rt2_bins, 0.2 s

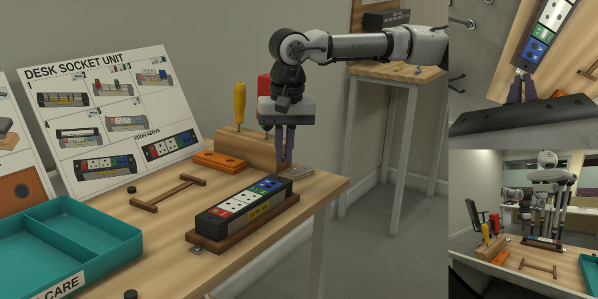R 667 133 898, 1 -1 -100, 49 87 0, 8. Base. Camera -115 748 1281, 80 -48 -35, -51 -86 1

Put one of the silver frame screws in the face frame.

0 125 133 124 129 127 137 238 128 128 128
